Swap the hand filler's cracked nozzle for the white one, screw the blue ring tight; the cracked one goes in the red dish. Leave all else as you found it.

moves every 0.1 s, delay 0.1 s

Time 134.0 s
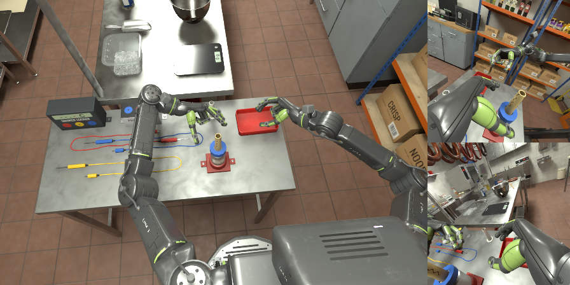C564 R540702372418557494492500600045t515517624i524577626m506577625r490540566l478539559e641692306 L494699357550557435421500439096t515510624i524397625m506396625r490460566l479461560e445685301

L507508495500512500500
L511512494500517500500t500488500i500510499m500512500
L512514493500520500500t500491499i500509499m500512500
L513516490500520501500t500490499i500512500m500512500
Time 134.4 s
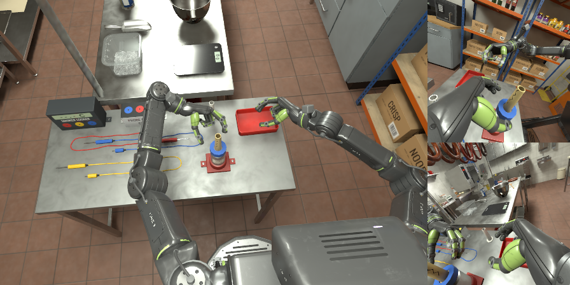C564 R539702372418557494492500600045t515517624i524577626m506577625r490540566l478539559e641692306 L497704355537557427411501455071t515495625i524409625m506409625r490460566l479461560e451683306

L511516487500516501500t500487500i500513500m500512500
L508514485500509500500t500488500i500513500m500512500
L504512486t500489500i500512500m500511500
R499499498 L501507491t500497500i499500500m500501500
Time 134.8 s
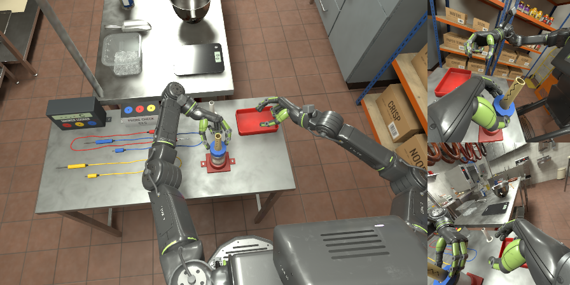C564 R540702372418557494492500600045t515517624i524577626m506577625r490540566l478539559e641692306 L500710350522557421404501473049t515487625i524424625m506422626r490460566l479461560e461683310

Lt501491499i499500500m500503499r500500498l500500498
L501505493t501490499i499502499m500504498r500500497
Lt501489499i499504500l501500497
L501505494500499501500t501489499m500506499r500499498l501499498
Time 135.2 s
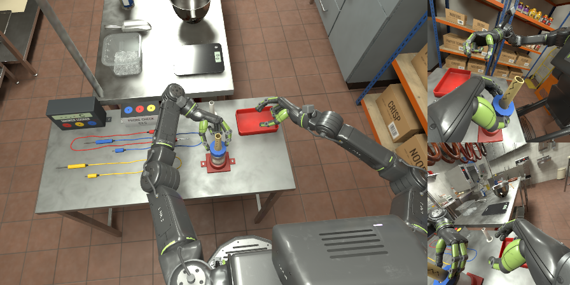C564 R540702372418557494492500600045t515517624i524577626m506577625r490540566l478539559e641692306 L500710350523557421404501473049t515486624i524423625m506421625r490460564l478461558e459684309

Lt501487499i499505500r500499498
hold
Lt501485498i498506499m500508498l500500499
hold
L501505494499499501500t502483497i498507499m500509498r499500499l500500499
Lt502482497r499500498
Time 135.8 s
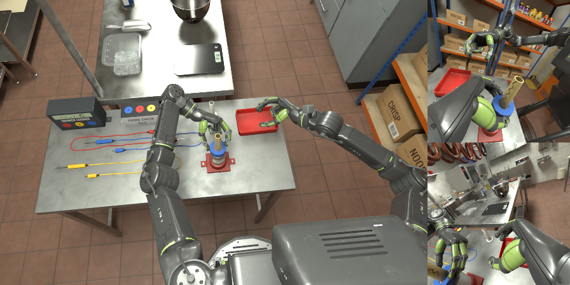C564 R540702372418557494492500600045t515517624i524577626m506577625r490540566l478539559e641692306 L500710350524558422404501472048t514486624i524424625m506422625r490459562l479460556e459685309

Lt502480497i498508499m500509498l500500499
L501505494500496502500
L500505494500492502500t502478497i498509499m500511498r500499499
L500505493500487501500e476513483
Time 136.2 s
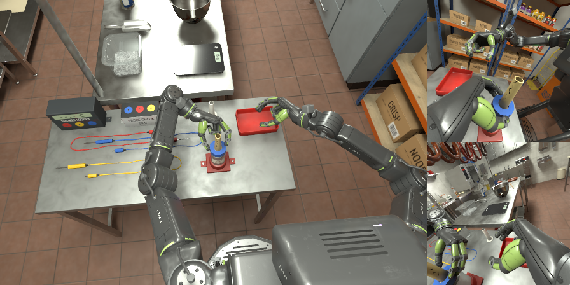C564 R540702372418557494492500600045t515517624i524577626m506577625r490540566l478539559e641692306 L500710350526558423405501468048t514486624i525424625m506422625r490459560l478460555e458686308

L500506493499483501500t503476496i498510499m499512498l500499499
L499506492499474501500t503474495
L499507491499465501500
L499507490499459501500t503472495i498510499m500512497r500500499
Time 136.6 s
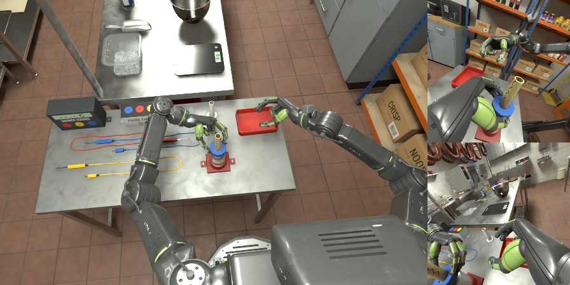C564 R539702372418557493492500600045t515517624i524577626m506577625r490540566l478539559e641692306 L500710350549558434419501441047t514486624i525425625m506422625r490458560l478459554e445691298

L500507490499457501500t503471494m500513497l501500499
L501507490499456501500t503470493i498511498m500514496
L503507491499457501500t503469493i497512498r500499499e465491444
L505507492499464501500t503467492
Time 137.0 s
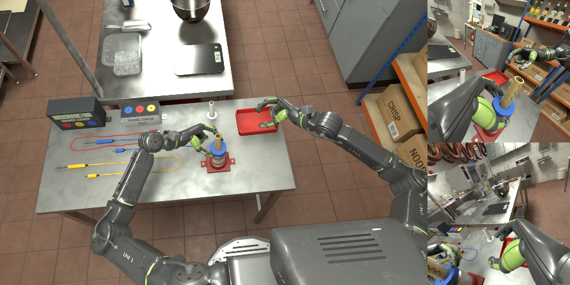C564 R539702372418557494492500600045t515517624i524577626m506577625r490540566l478539559e641692306 L498710348578557476469501405047t515486624i525426625m506423625r490458559l479459553e427697272

L506507493499472500500
L507507495498475500500t503465491i497512498m500515496r500500499l500500499
L508507495498476500500e506519482
L509506496499475500500t504463490i497513497m500516495e522544482
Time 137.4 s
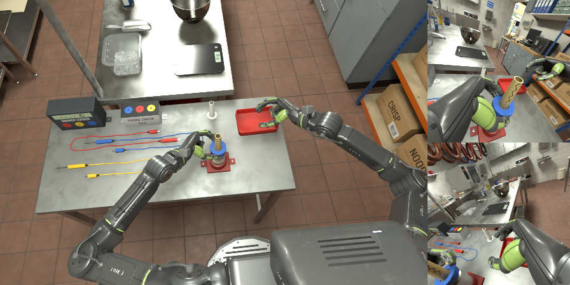C564 R539702372418557494492500600045t515517624i524577626m506577625r490540566l478539559e641692306 L498710347581558509511501401046t514486624i525426625m506423625r490458558l478459553e418691258

L510506497499473499500t504462489i497514497e538560483
L510506497498470499500e549562488
L510506498498465499500t504460488i497515497m499518495r500499499l500499499e560560495
L511506499499461500500
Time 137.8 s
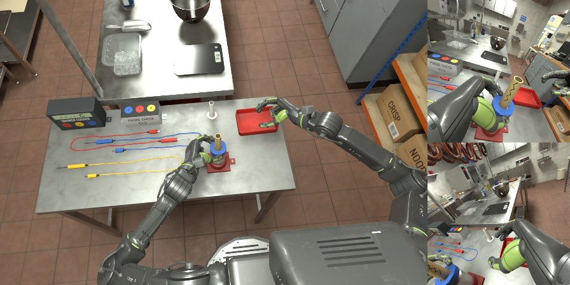C564 R539702371418557494492500600045t515517624i524577626m506577625r490540566l478539559e641692306 L499710346571557541549501413046t514486624i525426625m506423625r490458557l478459552e430711251

L511506500499459499500t505458487i497516496m500519494
L511505501499457499500e586536516
L511505503499456499500e586523522
L511504504499458499500e584512521
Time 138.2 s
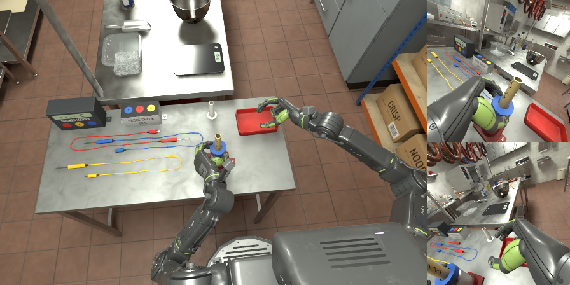C564 R540702371418557494492500600045t515517624i524577626m506577625r490540566l478539559e641692306 L500710345535557574590501457046t514485624i524426625m506422625r490457557l478458551e462731253

L510503505499466499500
L507503506500477500500
L504503506500488500500
hold
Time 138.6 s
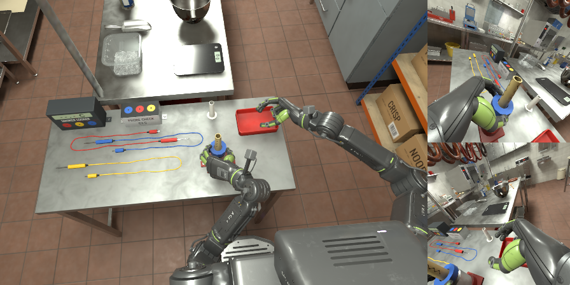C564 R540702372418557494492500600045t515517624i524577626m506577625r490540566l478539559e641692306 L501710345500557582600501499046t513483624i524424625m506420625r490457557l478458551e489733261

hold
hold
L499500501500500500500
hold
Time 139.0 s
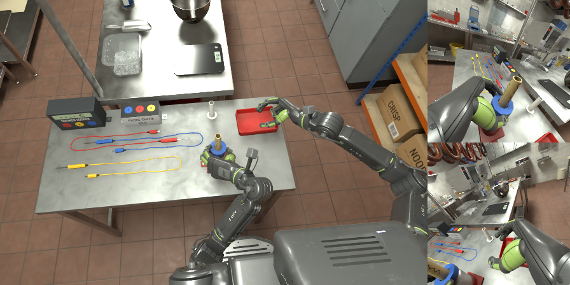C564 R540702371418557494492500600045t515517624i524577626m506577625r490540566l478539559e641692306 L501710345499557582600501501046t513483624i524424625m506420625r490457557l478458551e491733262

hold
hold
L499499499500500500500
hold
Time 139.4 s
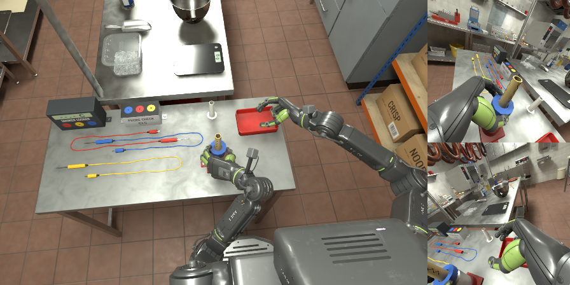C564 R540702372418557494492500600045t515517624i524577626m506577625r490540566l478539559e641692306 L501710345498558582600501501046t514483624i524424625m506421625r490457557l478458551e491733261

hold
Lt503461487r500500499
hold
L499500501t501480496i499510499m500511498
L499502505501501499500t501500500i500499500m500501500r500500501
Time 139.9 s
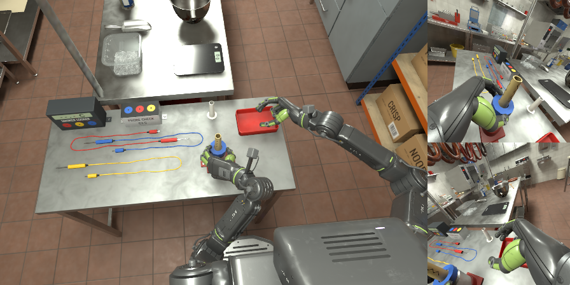C564 R540702372418557494492500600045t515517624i524577626m506577625r490540566l478539559e641692306 L501710345498558582600501502046t514483624i524424625m506421625r490457556l478458551e491733261

L500503507501502498500t500502500i500498500m500498500
Lt501504500i500495500m500496500
L498504505499507499500t501511500i499488500m500491500r500501502l500501501
L497504503499515500500t501512500i499485500m501489500l500500503
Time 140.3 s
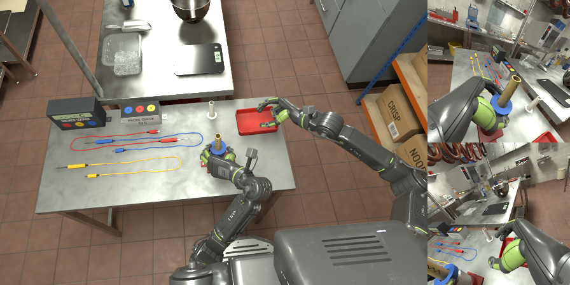C564 R540702372418557494492500600045t515517624i524577626m506577625r490540566l478539559e641692306 L501711346501557582600500499053t514486624i525422625m506416625r490457557l478458551e491733261

L494504501499525500500t501507500i498484500m501490500r500503504l500501504e458502483
L491504500499535499500i497486500m501499500r500501506e443499477
L491500500500541499500t500499500i499500500m500505500l501502505e433492476
L493499500500542499500i500505500r500500504l501502503e425482481
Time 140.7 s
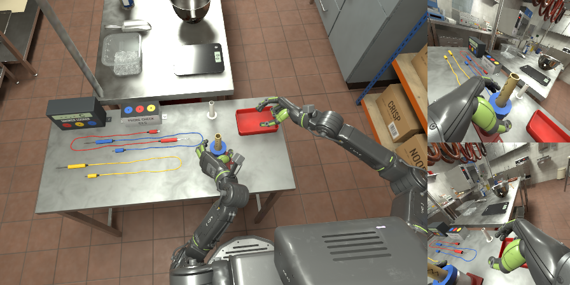C564 R540702372418557494492500600045t515517624i524577626m506577625r490540566l478539559e641692306 L501712347533558574591500459074t515496624i523405625m507407625r490460562l478459555e475734255

L495498501500541499500i501507500l501501503e421470488
L496498502500540499500r500500502e423459494
L496498503500539499500l500500501e430451500
L497497503501535499500l500500501e439445508
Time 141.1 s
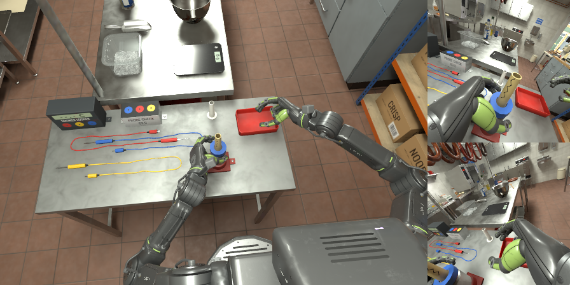C564 R540702372418557494492500600045t515517624i524577626m506577625r490540566l478539559e641692306 L501712347569558543553499415068t515495624i524412625m506412625r490460566l479461559e444722249

L496497503501530499500e449443514
L497498502500526500500e463448518
L497498503500525500500
L497498504500525500500
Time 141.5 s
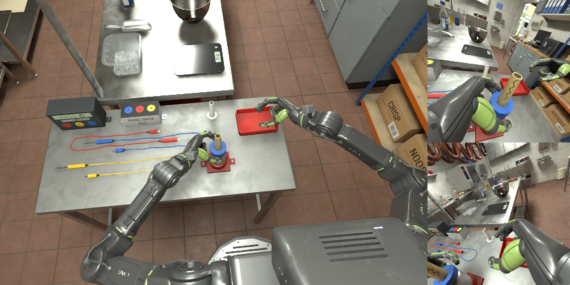C564 R539702372418557494492500600045t515517624i524577626m506577625r490540566l478539559e641692306 L500712347581558509512499401068t515495624i524412625m506412625r490459566l479461559e423700255

L499498505500527499500t500499500
L501498504500528499500
L503498503500531500500
L504498504500539500500
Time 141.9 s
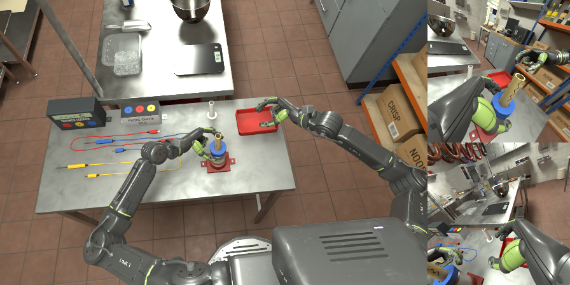C564 R539702372418557494492500600045t515517624i524577626m506577625r490540566l478539559e641692306 L499712348579557477472499404067t515494624i524412625m506412625r490459566l479461559e423696265

L505498505500545500500
L506497504501545500500
L506498502501542500500
L505498500500538500500
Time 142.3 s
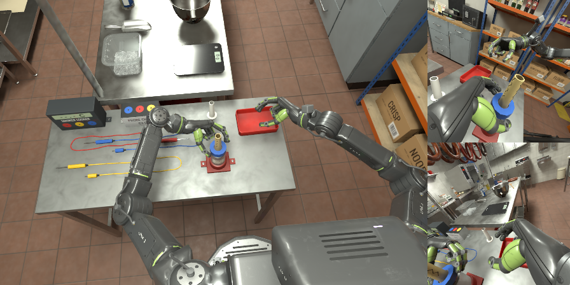C564 R539702372418557494492500600045t515517624i524577626m506577625r490540566l478539559e641692306 L500712349551557436421501438067t515494624i524412625m506412625r490459566l479461560e439696290

L504498499500531501500
L502498499500520501500
L500498498500509501500
hold
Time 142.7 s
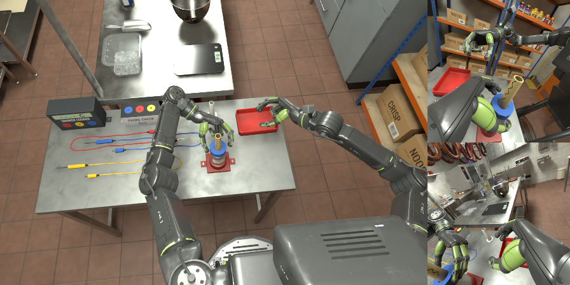C564 R540702372418557494492500600045t515517624i524577626m506577625r490540566l478539559e641692306 L501711349523557421404501473067t515494624i524412625m506412625r490459566l479461560e458686308

L498500498
hold
Lt500497500i500503500m500501500
Lt500487500i500514500m500512500
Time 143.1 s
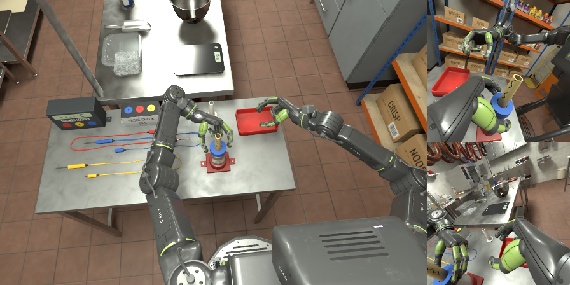C564 R540702372418557494492500600045t515517624i524577626m506577625r490540566l478539559e641692306 L501711349522557421404500473067t515494624i524412625m506412625r490459566l479461560e459685308

Lt500487500
Lt500488500i500513500m500512500
L500499498500499500500t500499500i499501500m500499500
Lt501482498i499508499m500506498r500500498l500500499
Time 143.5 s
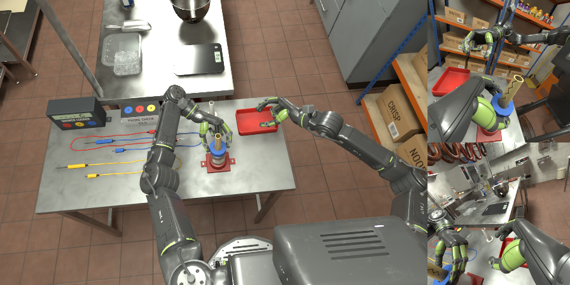C564 R540702372418557494492500600045t515517624i524577626m506577625r490540566l478539559e641692306 L501711349522557421404500473052t515488624i524421625m506421626r490459566l479461560e459685308

Lt503465492i498516497m499514496r500500497l501500497
L499500498500499500500t504456487i498522496m499520494
Lt504458487r500500497
L499500498500494500500t504457486i498524495m500521494r500500497l501500498
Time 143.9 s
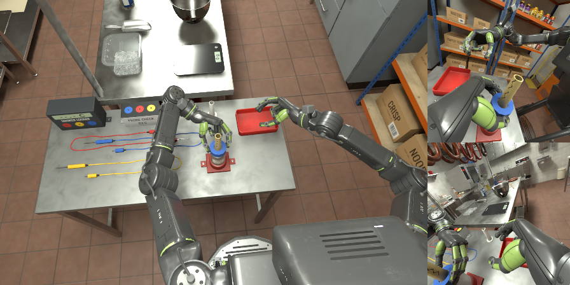C564 R540702372418557494492500600045t515517624i524577626m506577625r490540566l478539559e641692306 L501712349523557421404500472050t515485624i524420625m506421625r490460563l479461557e458686308

L499500497500487500500l500500498
L497501496501476500500r500500497l500500498
L496501495501466500500l500500498e451524453
L496501494500459500500r500500497l500499498
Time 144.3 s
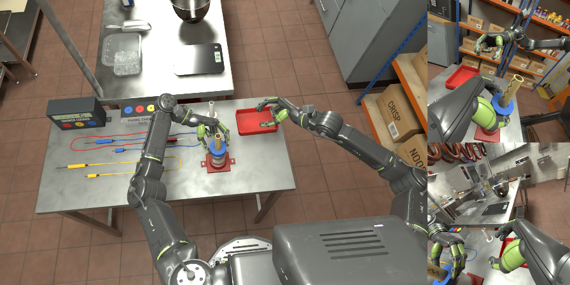C564 R540702372418557493492500600045t515517624i524577626m506577625r490540566l478539559e641692306 L500711349542558430414500448050t516486624i524421625m507421625r491460560l479461555e449691301

L496502493500457500500
L497502493500456500500
L498502493500456500500r499499498l500499498
L499502493500460500500
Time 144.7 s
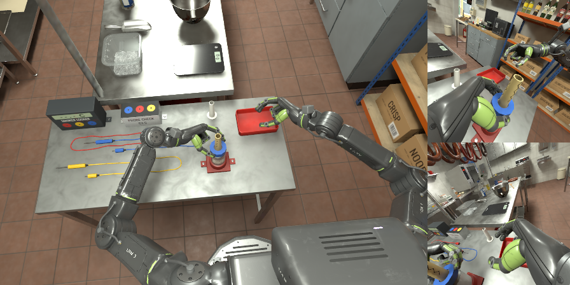C564 R539702372418557494492500600045t515517624i524577626m506577625r490540566l478539559e641692306 L499711348575558468461500408050t516486624i524421625m508421625r491460558l479460553e429698275

L500502494500468500500
L501502496500474500500m498521494r500498499l500499499
L502502496500476500500e497504481
L503502495501475500500e511526481
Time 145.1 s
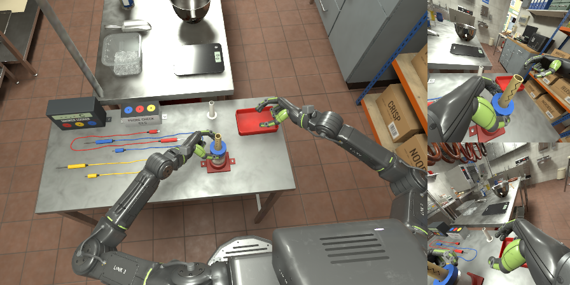C564 R539702372418557494492500600045t515517624i524577626m506577625r490540566l478539559e641692306 L499711347582558504505500400050t516486624i524421625m507422625r490458556l478459551e419693259

L503502495500473500500e524543482
L503502496500472500500
L504502496500468500500
L505502496500463500500
